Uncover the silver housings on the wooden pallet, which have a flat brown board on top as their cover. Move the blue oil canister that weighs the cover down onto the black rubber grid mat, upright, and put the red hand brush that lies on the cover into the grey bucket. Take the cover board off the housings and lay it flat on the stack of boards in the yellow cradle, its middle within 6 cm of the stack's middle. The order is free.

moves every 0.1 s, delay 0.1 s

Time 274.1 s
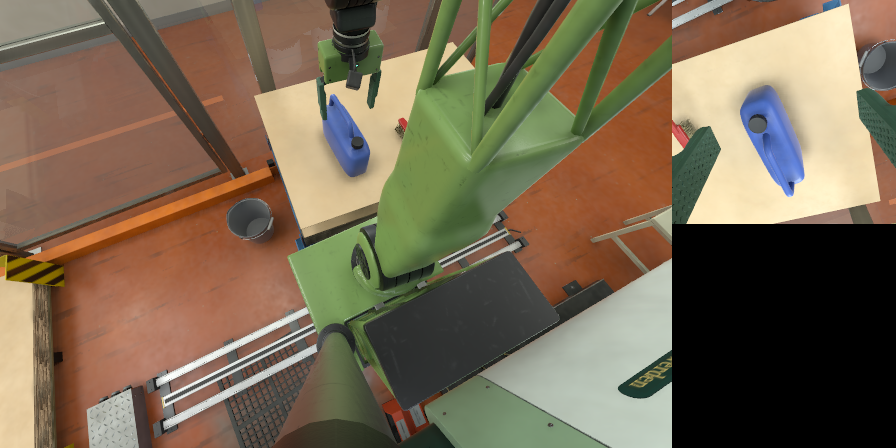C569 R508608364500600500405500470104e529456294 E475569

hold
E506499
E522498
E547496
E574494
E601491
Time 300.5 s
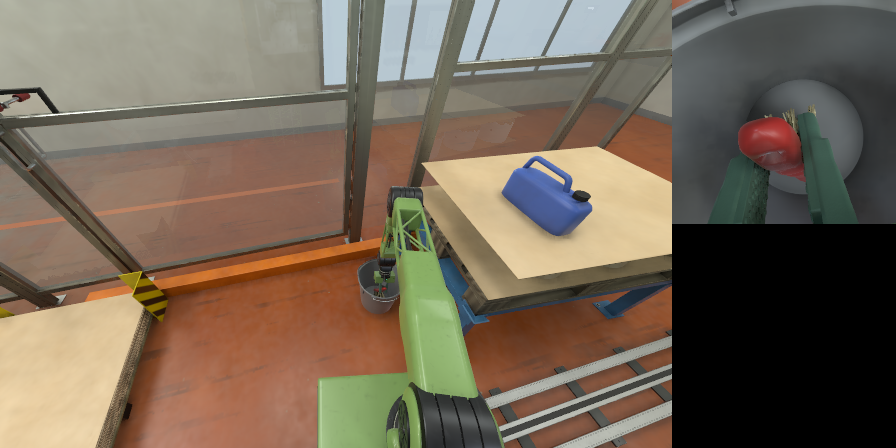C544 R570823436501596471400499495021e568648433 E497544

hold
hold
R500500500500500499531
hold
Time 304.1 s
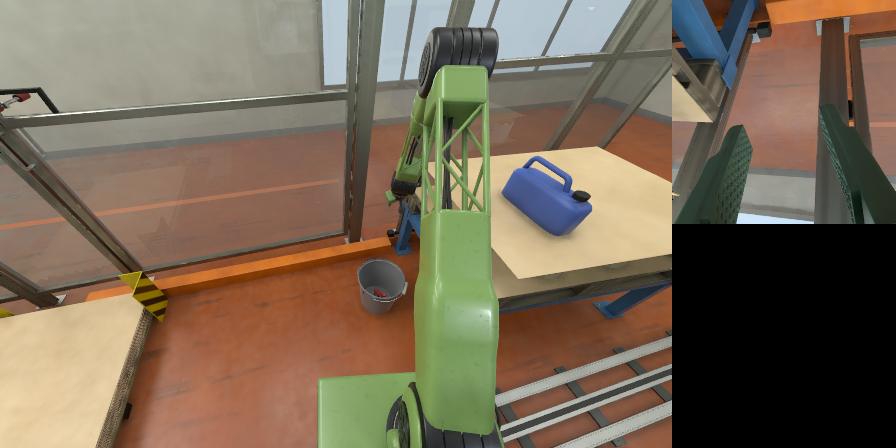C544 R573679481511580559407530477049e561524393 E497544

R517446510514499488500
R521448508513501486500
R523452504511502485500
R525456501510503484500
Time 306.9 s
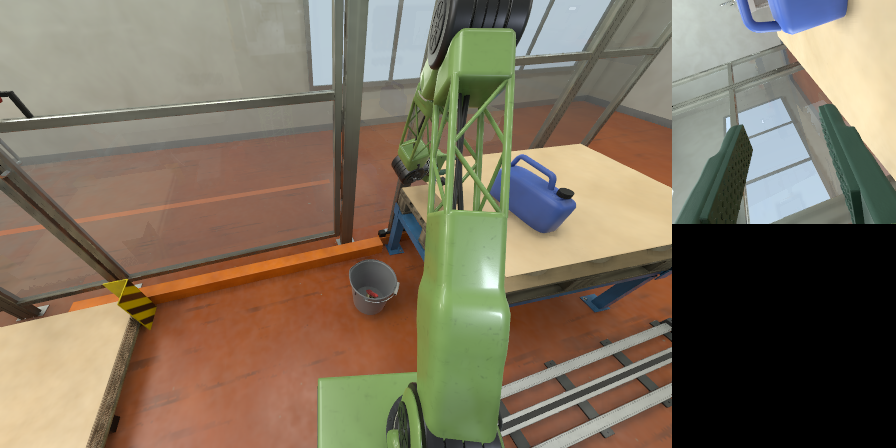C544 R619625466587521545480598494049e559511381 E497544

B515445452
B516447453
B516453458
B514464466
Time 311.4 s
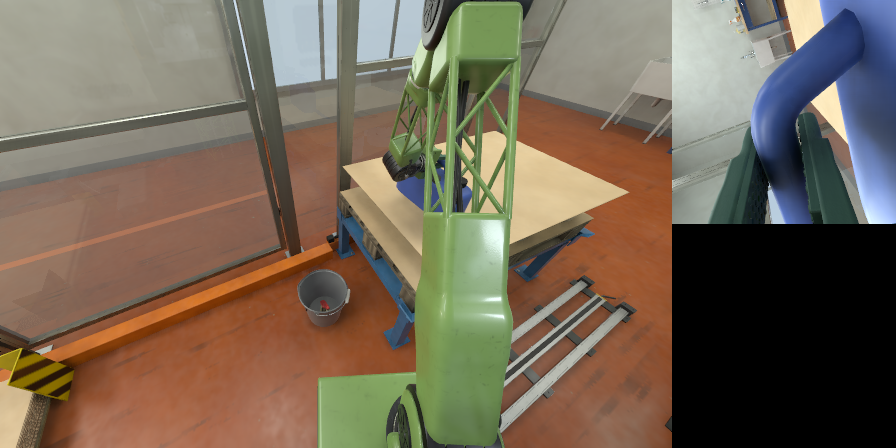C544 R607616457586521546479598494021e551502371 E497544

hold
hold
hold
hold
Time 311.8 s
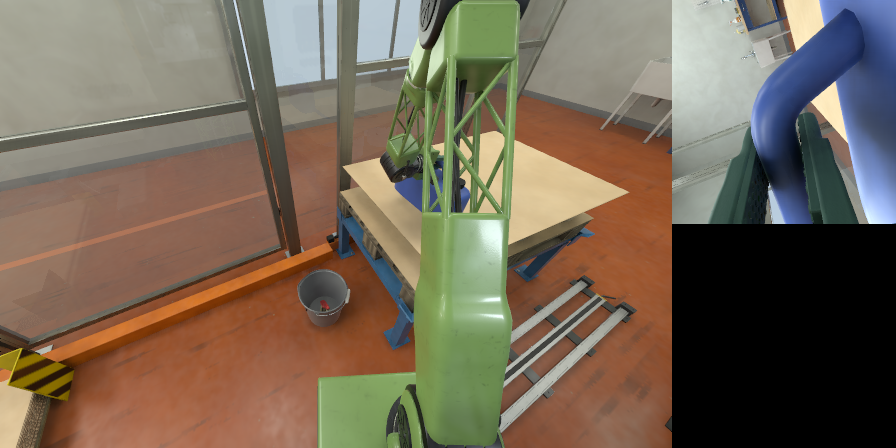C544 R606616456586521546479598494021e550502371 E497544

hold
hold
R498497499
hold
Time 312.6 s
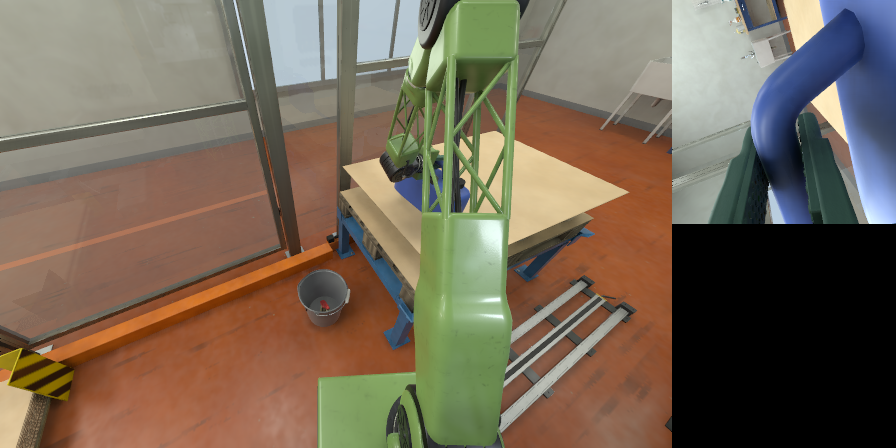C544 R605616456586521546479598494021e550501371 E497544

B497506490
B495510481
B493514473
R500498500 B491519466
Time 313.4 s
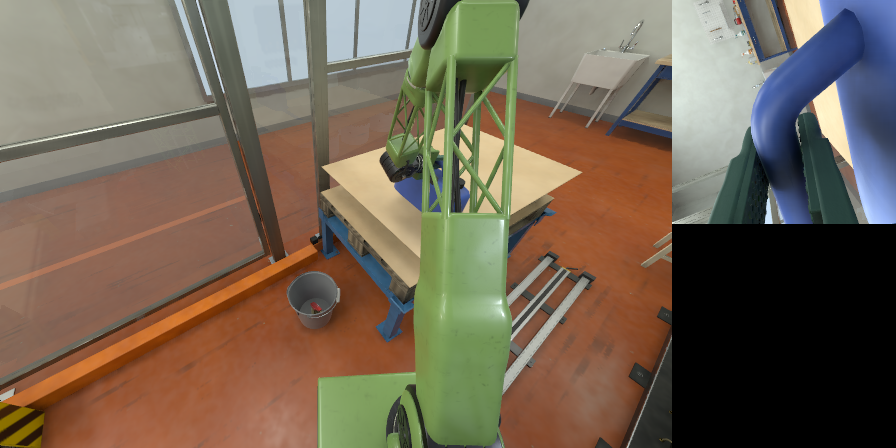C544 R606616456586521546479598494021e550502371 E497544

B474536435
B469539431
B465540427
B460540423
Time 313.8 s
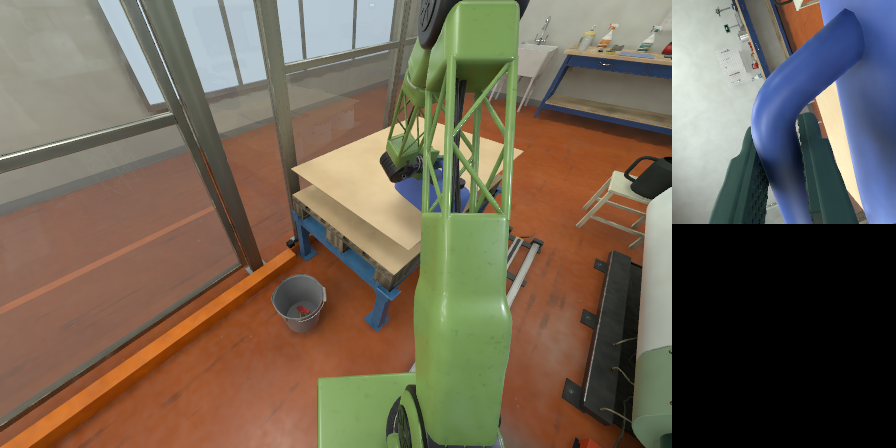C544 R606616456586521546479598494021e551502368 E497544

B456540420
B452539418
B448537417
B446534416
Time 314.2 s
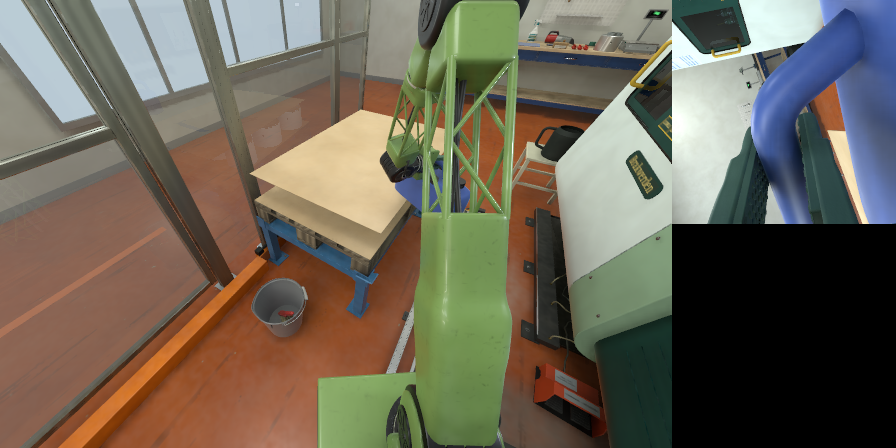C544 R606616456587521546480598494021e550502371 E497544

B444530416
B443526417
B442522419
B443517422
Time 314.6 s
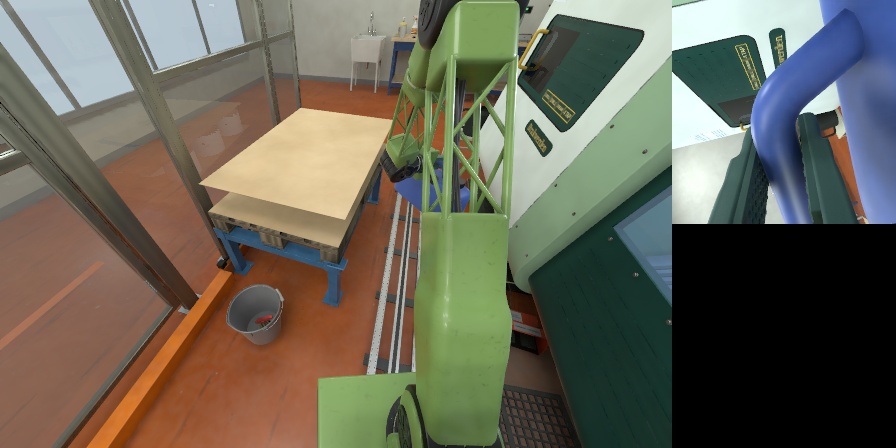C544 R606616456587521546480598494021e553502368 E497544

R500498499500500501500 B446513424
B449510428
B452506433
B457503438
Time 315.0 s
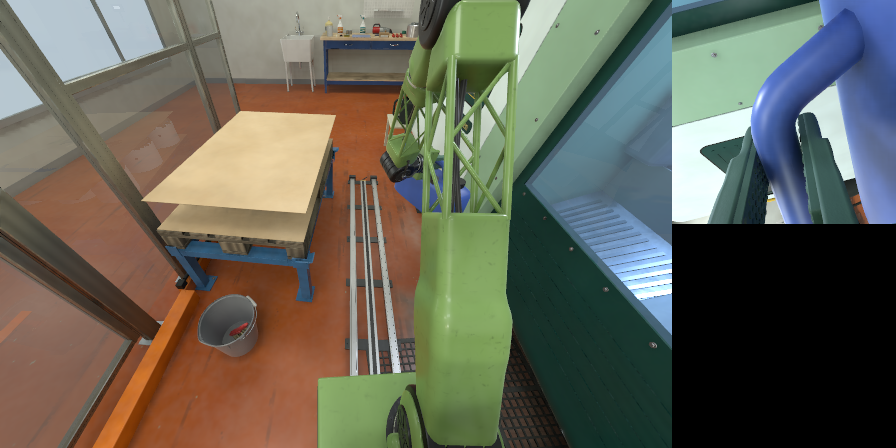C544 R606616456586521546480598493021e553501368 E497544

B462501443
B466499449
B471498455
B476498462
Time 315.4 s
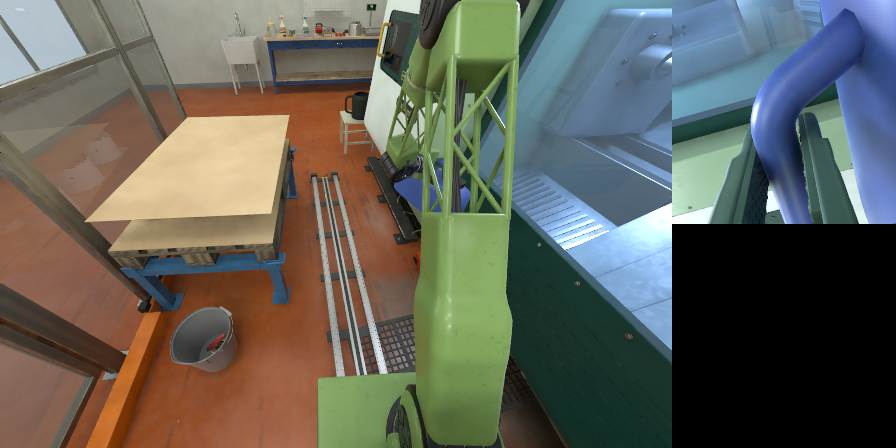C544 R606616456586521546479598494021e552501369 E497544

B481498470
B486497478
B494498485
R499499500 B499500493
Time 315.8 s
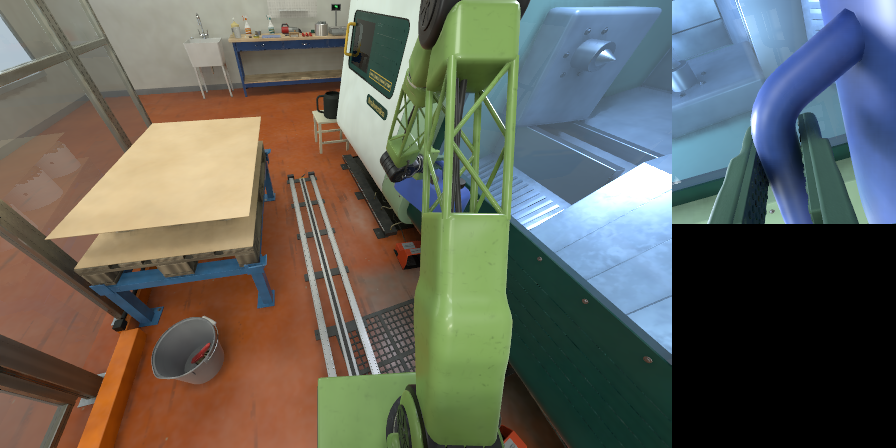C544 R606616456586521546479598494021e550501371 E497544

hold
hold
hold
hold
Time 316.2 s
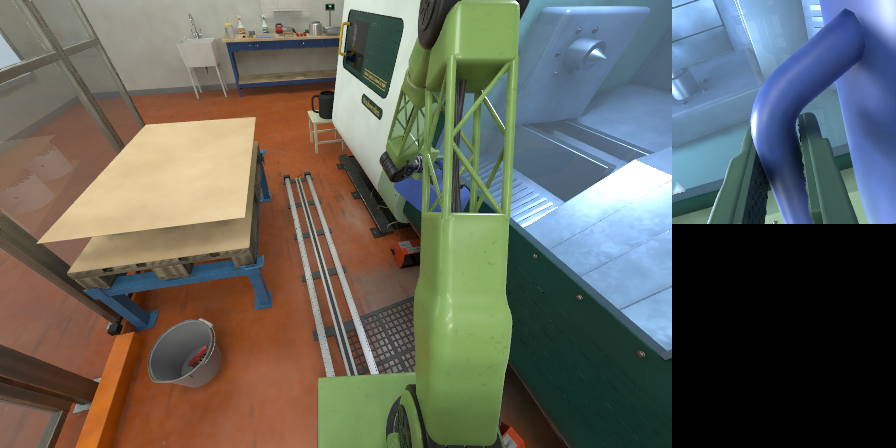C544 R606616456586521546480598493021e550501371 E497544

hold
R500500499
R500503499e500504498
R499507500e499508498
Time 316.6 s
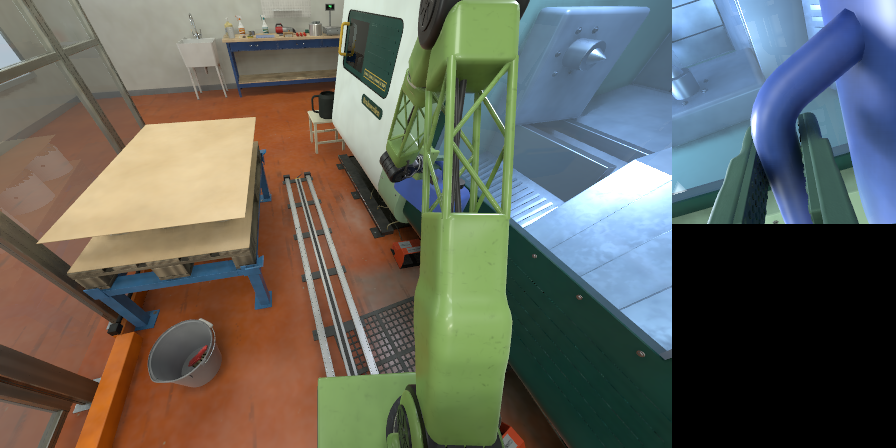C544 R606617456586521546479598494021e550502371 E497544

R499510500e499512498
R500512500e500514498
R500516499e500517498
R500519499e500519499
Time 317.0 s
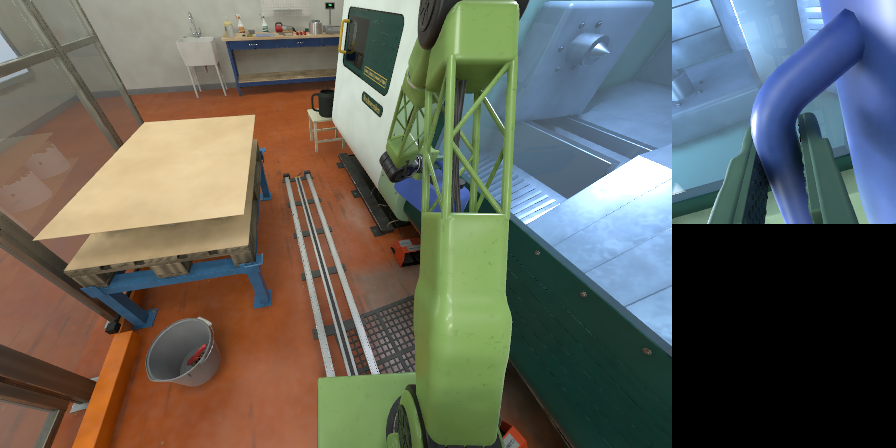C544 R606616456586521546479598494021e550502371 E497544

R499522500499500500500e500521501
R500523500e500522502
R499521500e500521501
R500518499e500519498
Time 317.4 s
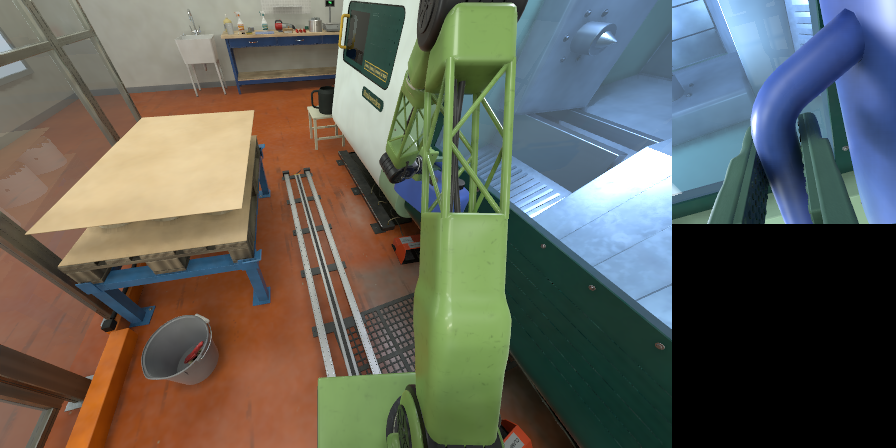C544 R606618456586521545480598492021e550502372 E497544

R499518499e500519498
R500519499e500519499
R500517500e500518498
R500517500e500519498
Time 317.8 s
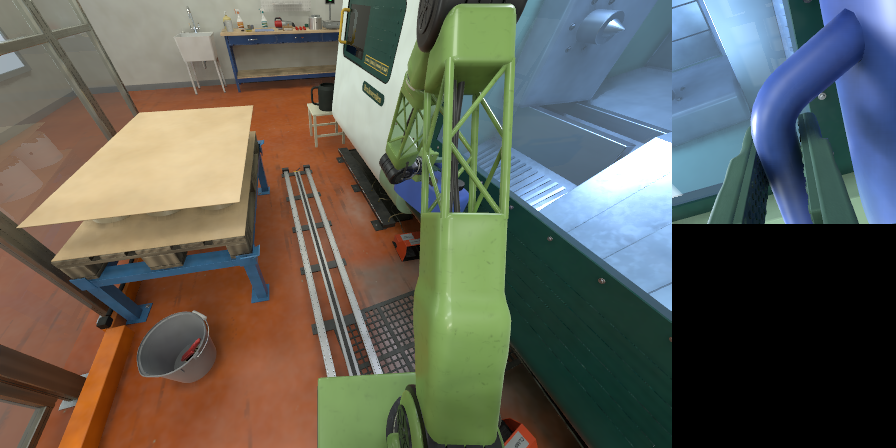C544 R606618456586521545479598493021e550503372 E497544

R499519500e500520499
R499519500e500519498
R500518499e500519498
R500518499e500519498
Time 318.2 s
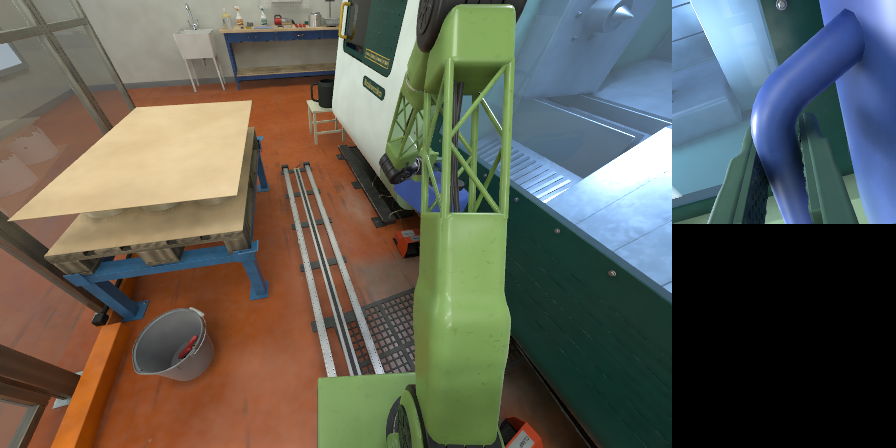C544 R606618456586521546479598493021e550504372 E497544

R500518500e500519498
R499517500e500519498
R499517499e500518498
R499518499e500518498
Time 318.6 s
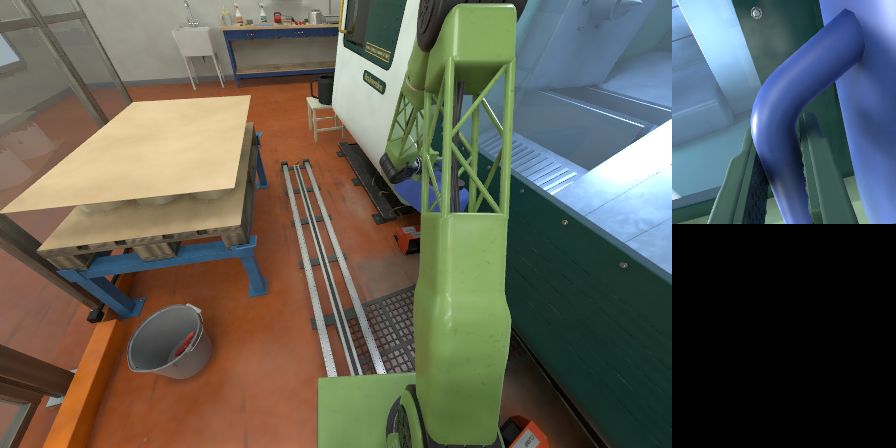C544 R606618456586521545479598493021e550504372 E497544

R500518500e500519498
R500519500e500520499
R500519500e500520499
R499519499e500519498
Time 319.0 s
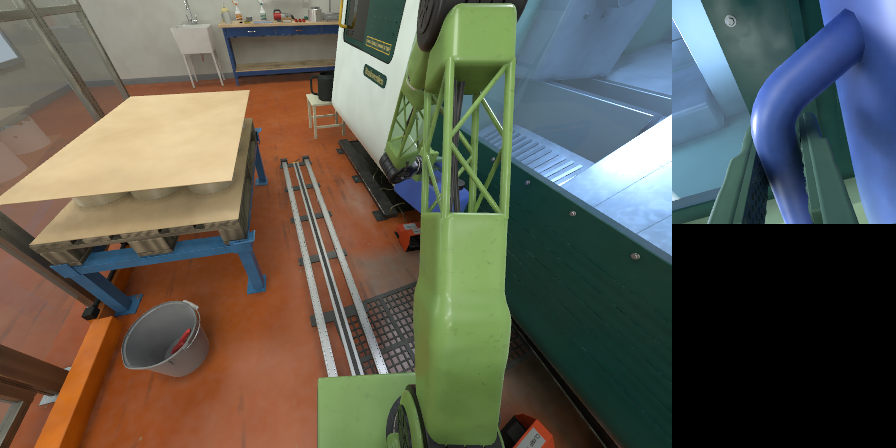C544 R606618456587521545480598493021e550503372 E497544

R500518499e500519498
R500517500e500519498
R500519500e500520499
R499519500e500520498
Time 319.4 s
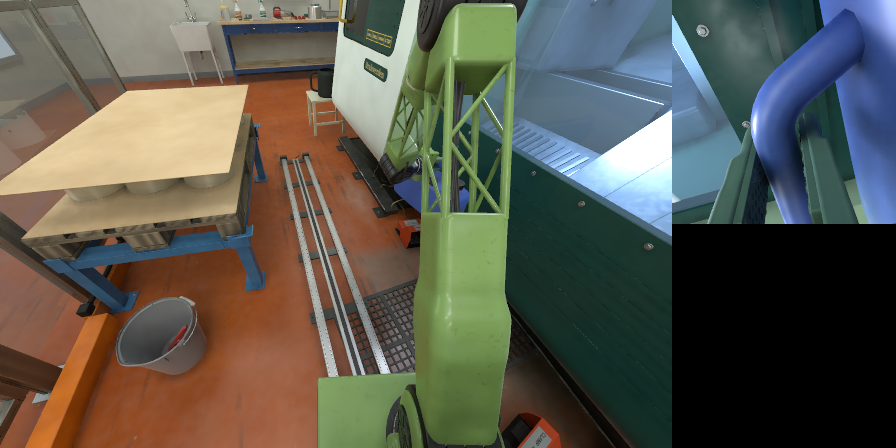C544 R606618456587521545480598493021e550502372 E497544

R499519499e500520498
R499519499e500520499
R500519500e500519499
R500518500e500519499
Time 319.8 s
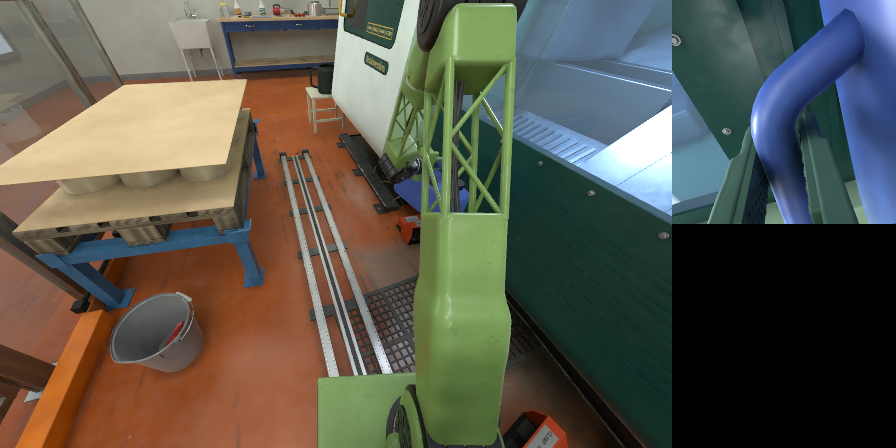C544 R605618456586521545479598493021e550502372 E497544

R500518499e500519499
R499518500e500519499
R500518500e500519498
R500518500e500519498
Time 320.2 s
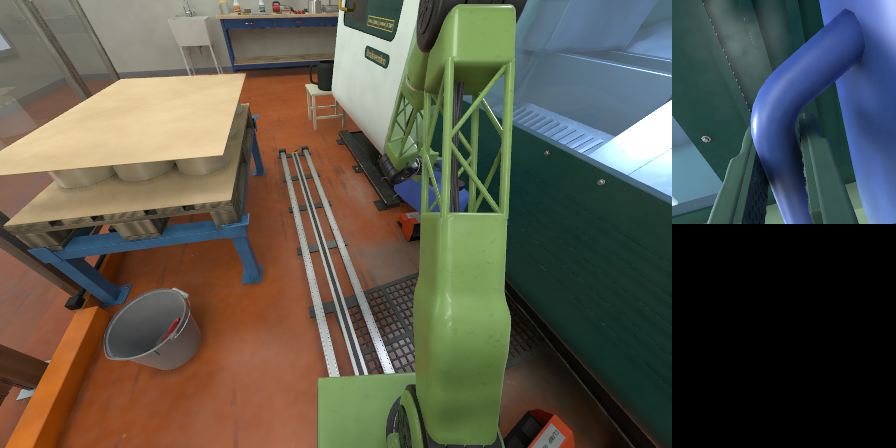C544 R606618456586521545480598493021e550503372 E497544

R500517499e500519498
R499516499e500518498
R499517500e500518498
R500519500e500520499
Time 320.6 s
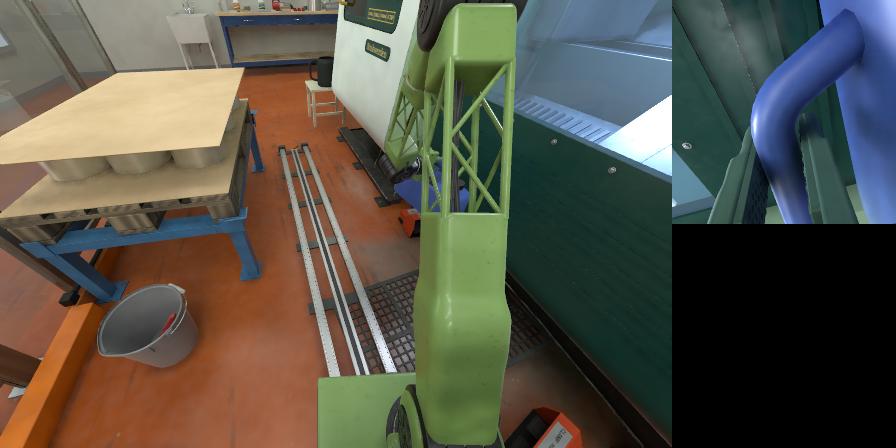C544 R606618456586521545480598493021e550504372 E497544

R500519500e500520499
R500518499e500519498
R499515499e500517496
R499511500e500515494
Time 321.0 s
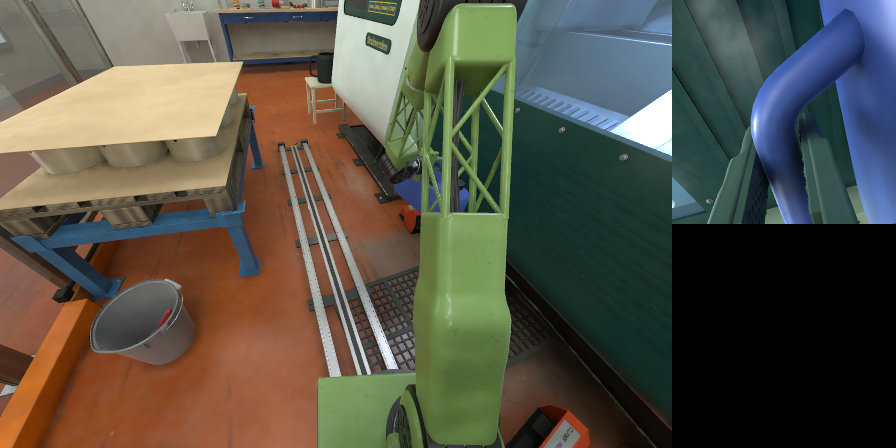C544 R606618456587521545480598493021e550503372 E497544

R499507500e500510495
R500505500e500507499
hold
hold
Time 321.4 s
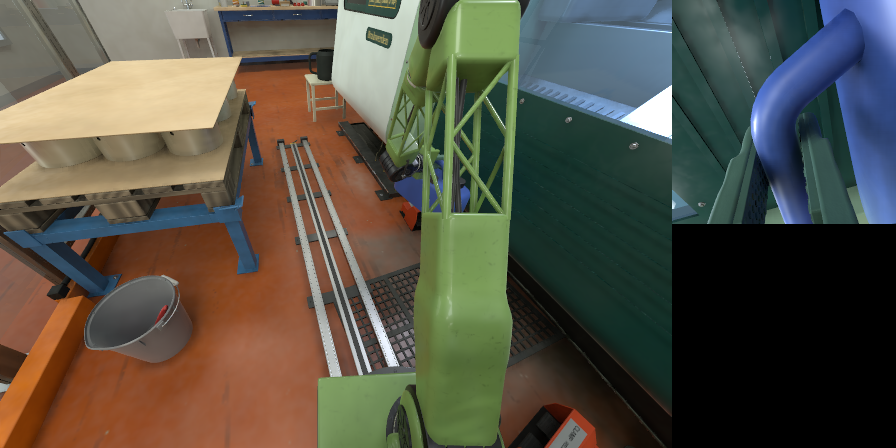C544 R606616456586521545479598493021e550502371 E497544

hold
R499499499501500501500
hold
hold
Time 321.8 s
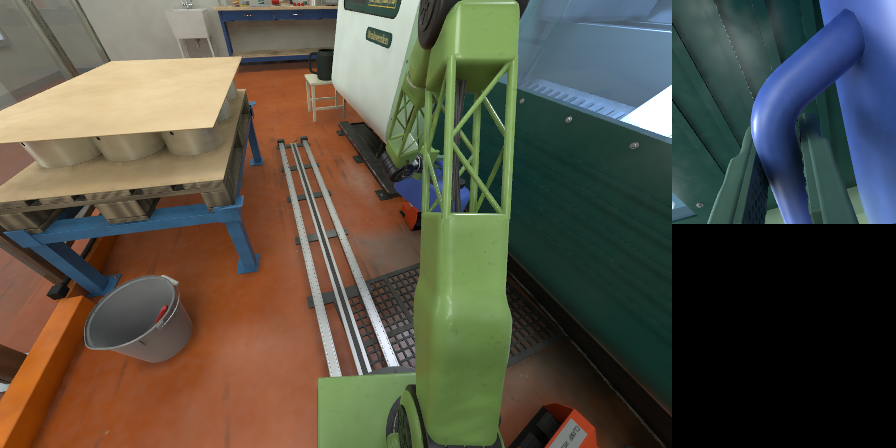C544 R605616456586521546479598494021e550501371 E497544

R501503496
R502509491500501500500
R504517484500502500500
R505524477501503500500
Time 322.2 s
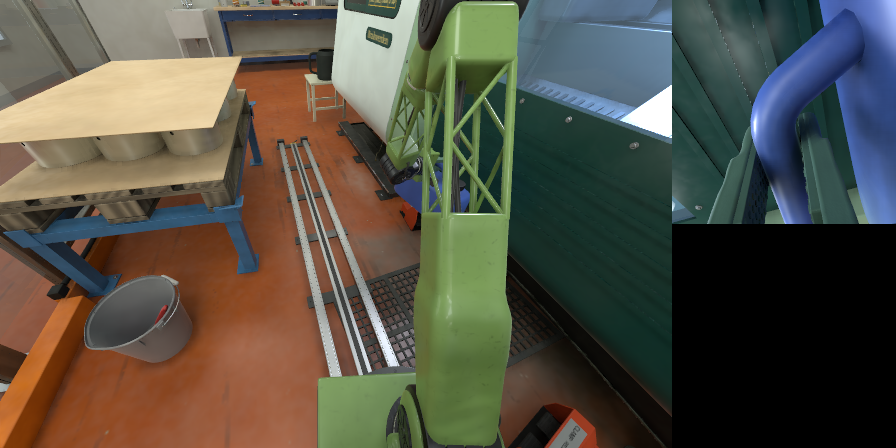C544 R606619453587521545480598493021e550503373 E497544

R506531471500503501500
R507536467499504500500
R508538465499505500500
R507539465500505500500
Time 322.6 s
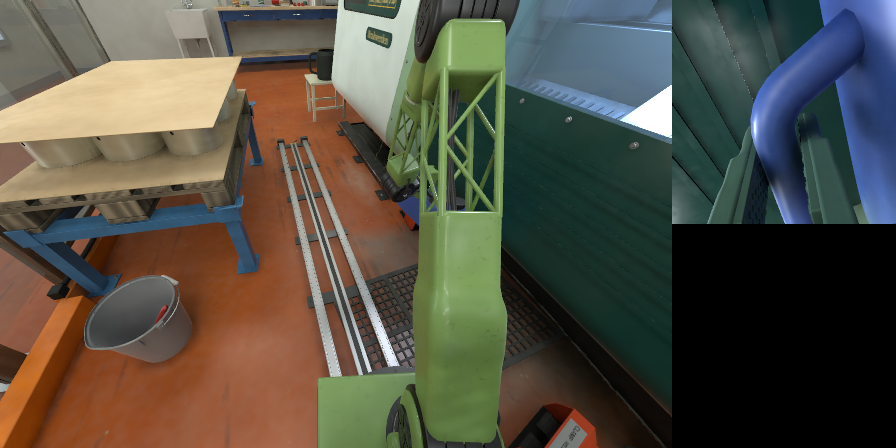C544 R609634441589521541480598495021e552511382 E497544

R507539464499504500500
R508540464499504500500
R508539464499505500500
R507539465499505501500
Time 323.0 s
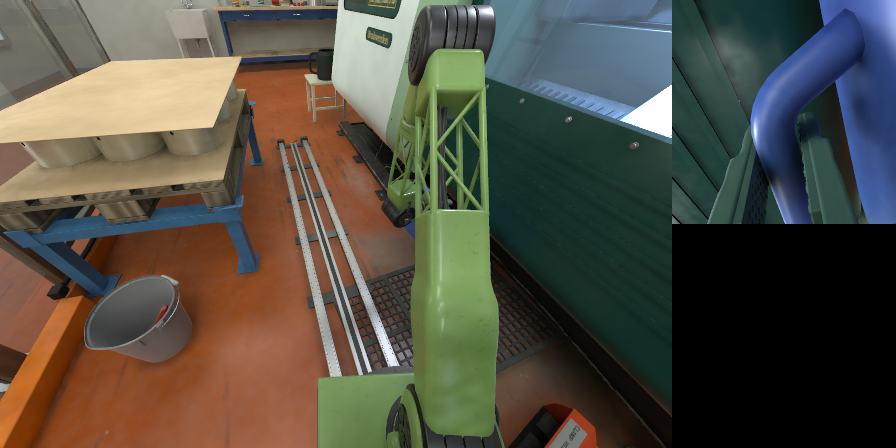C544 R612651425591520536479598497021e555525395 E497544

R507539465499504501500
R507538465500504500500
R507539466499504500500
R507541467499504500500
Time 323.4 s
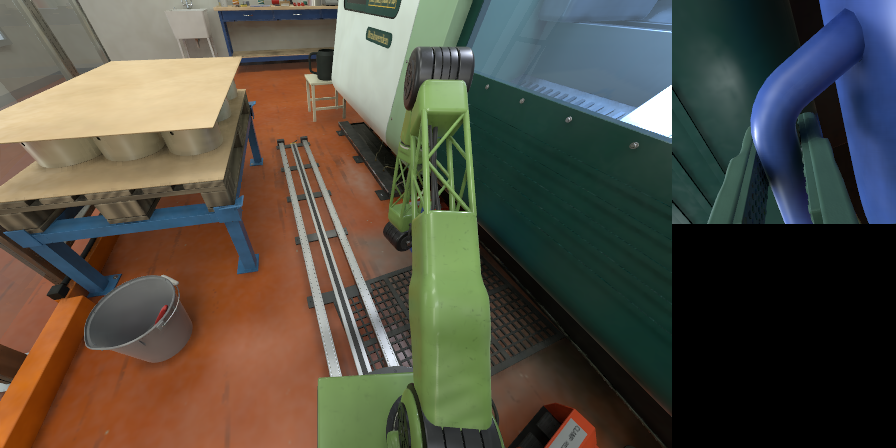C544 R615669410593520530479598498021e558544408 E497544

R506544471499504500500
R504547477499503500500
R503548485499502500500
R502549491
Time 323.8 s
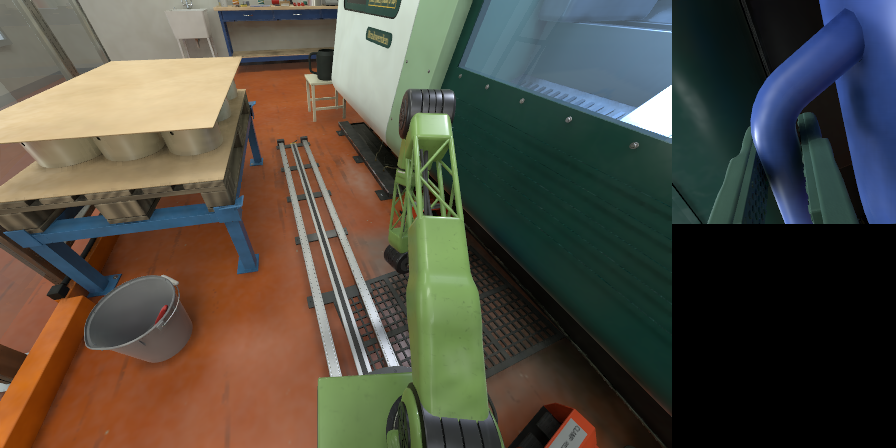C544 R618686400594520527479598499021e561563418 E497544

R500545496499501500500
R499540498
R499533499
R500527500
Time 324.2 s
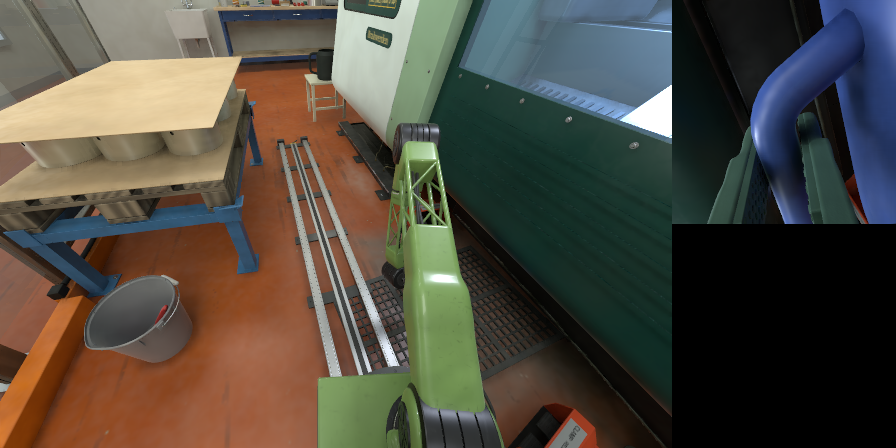C544 R618706397595520525480598498021e562587427 E497544

R500521500
R500517500
R499514500
R499510500
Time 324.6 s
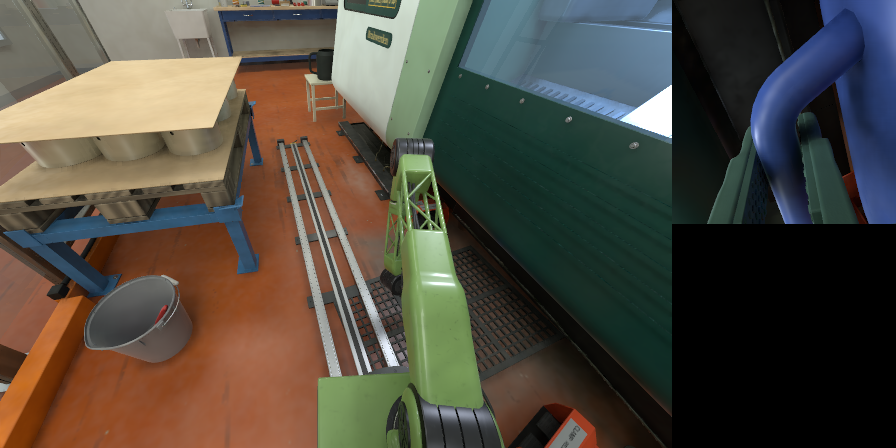C544 R618717397595520525479598499021e563599430 E497544

R500506500
hold
hold
R499498500
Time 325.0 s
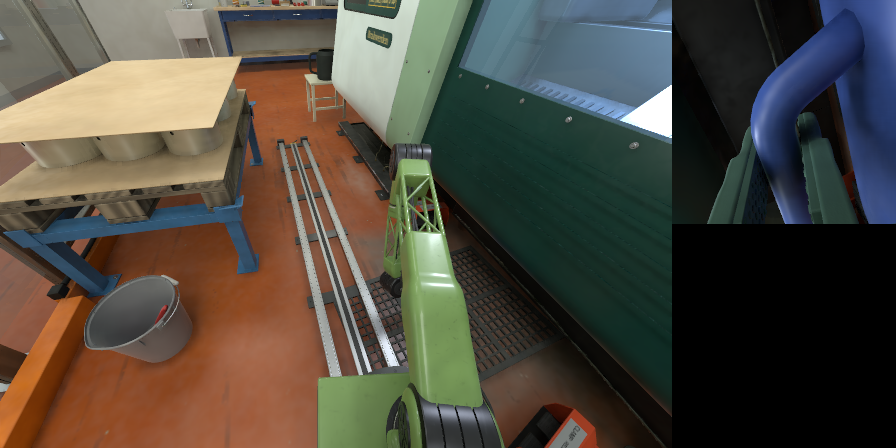C544 R618721397595521525479598498021e563603431 E497544

hold
hold
R500498501
hold
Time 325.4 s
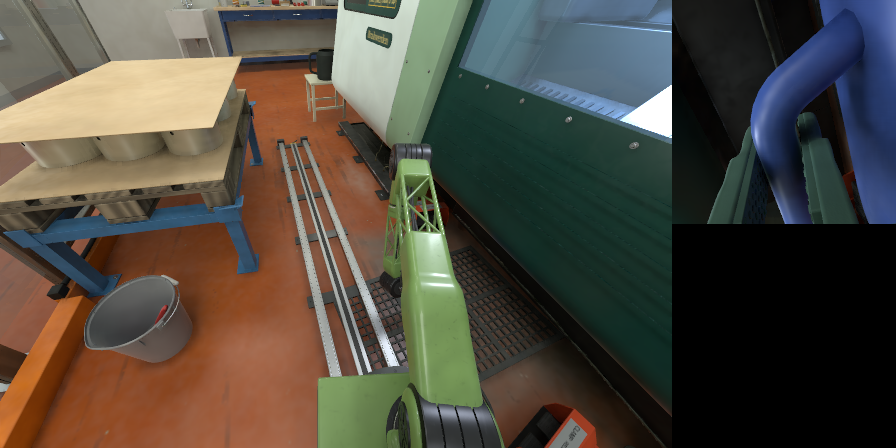C544 R618721397595521525479598498021e563603431 E497544

hold
hold
R500499500
R500500500
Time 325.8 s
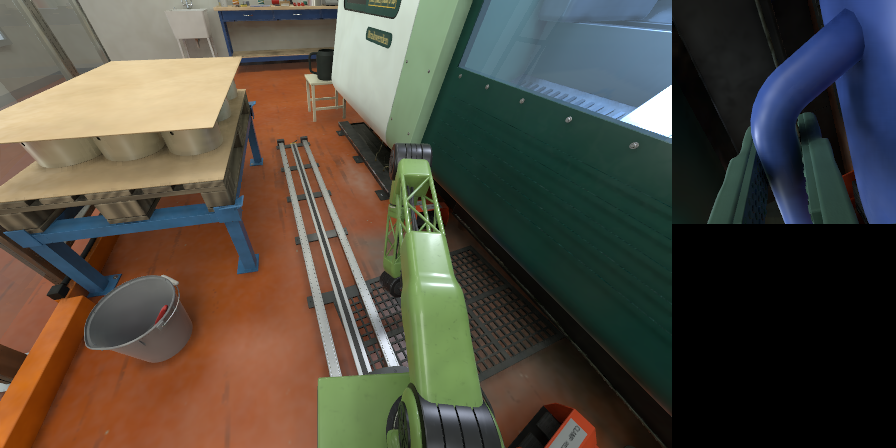C544 R618721398595521525479598498021e563603431 E497544

R500500500
R500500500
R500500500
R500498500
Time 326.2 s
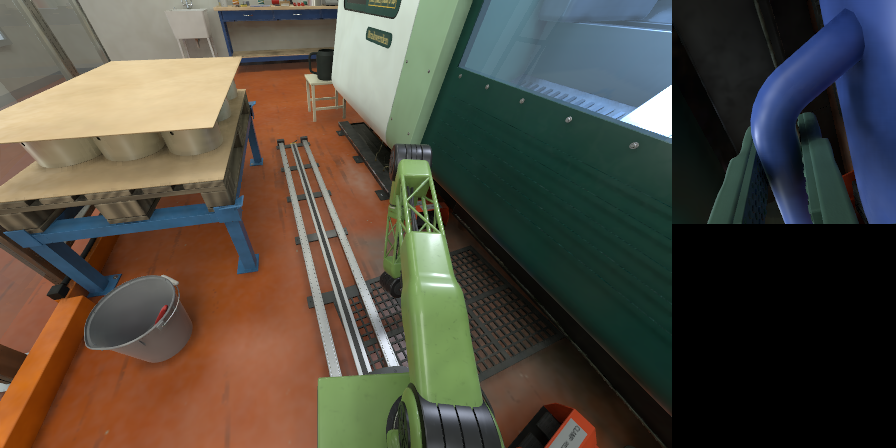C544 R618721398595521525479598499021e563604431 E497544

hold
hold
hold
hold
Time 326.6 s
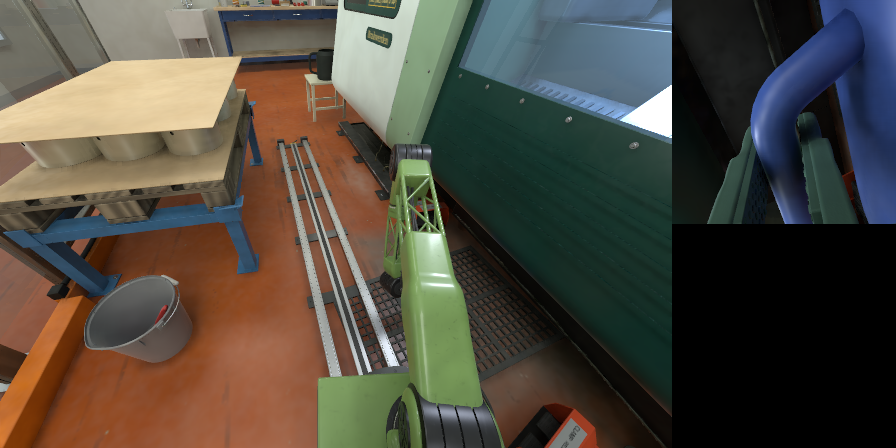C544 R618721398595521525479598498021e563604431 E497544

R499498500
R499500500500500500527
hold
hold
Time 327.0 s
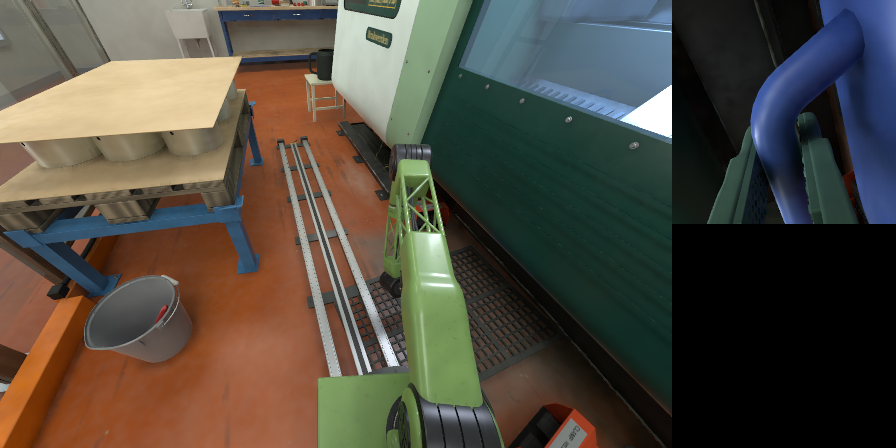C544 R618721398595520525479598498023e563604431 E497544

hold
hold
R492498498
R481495495
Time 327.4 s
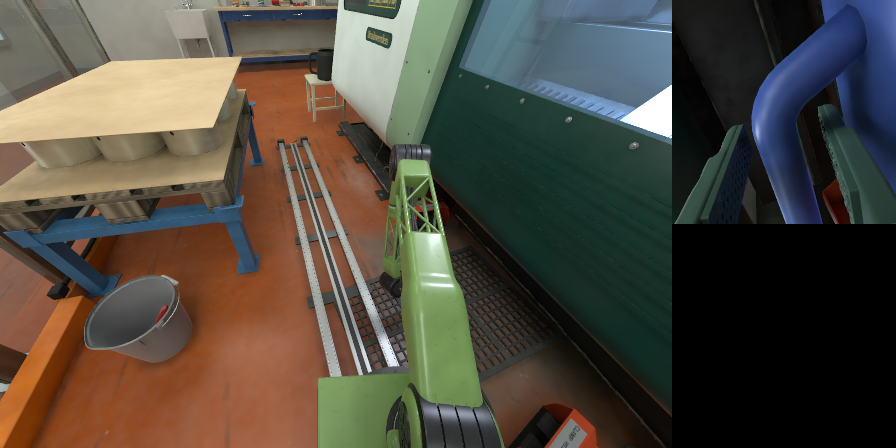C544 R618721398595521525479598498048e561604431 E497544

R469492493
R463490491
R463491498502499501500
R468493509504497503500
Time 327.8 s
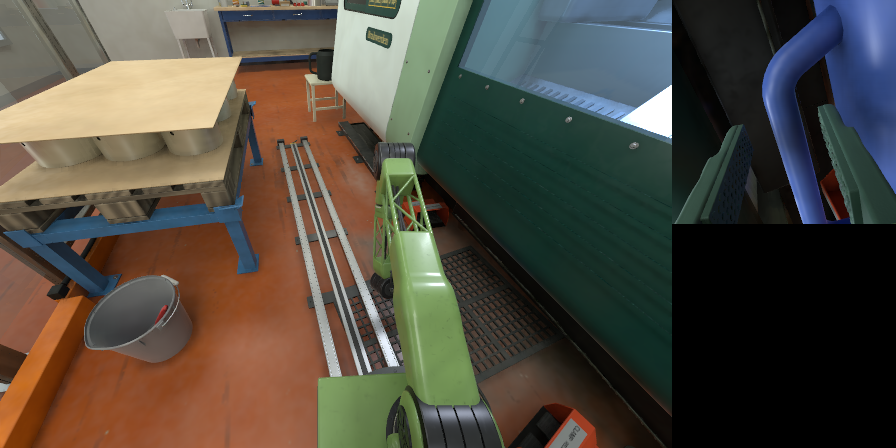C544 R606718395594521525479598498048e546602432 E497544

R473495526506495505500
R477496542508492506500
R478497551510490507500
R479499554510490508500
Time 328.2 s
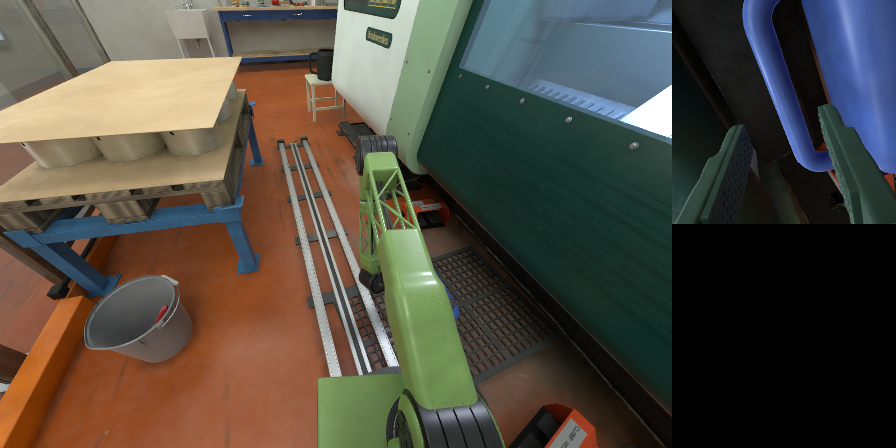C544 R594716405591524535473596505048e532595429 E497544

R480499557511489509500
R481500557511488508500
R482500557511488508500
R482500558511488508500
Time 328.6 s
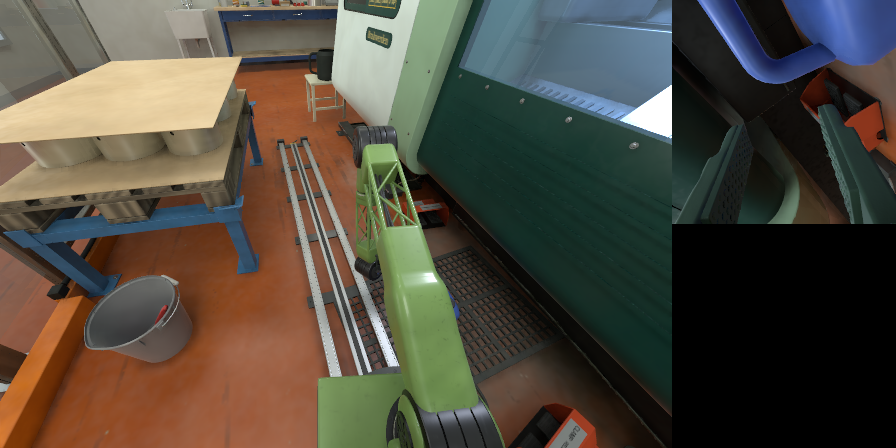C544 R585715429581527552460591515048e531587427 E497544

R482498557511488507500
R481497557511487506500
R481493556511487506500
R480490556510487506500
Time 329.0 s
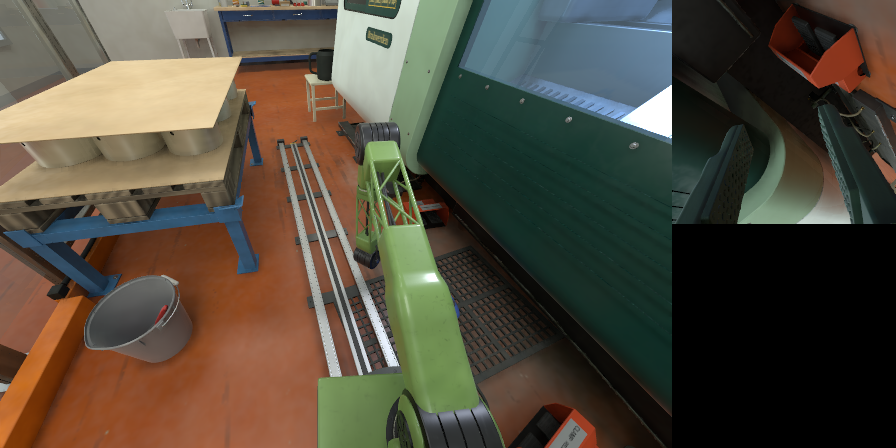C544 R576714457567524571447582522048e533584426 E497544

R479487555510487506500
R479484554511487506500
R478481552511487505500
R477478551511486504500
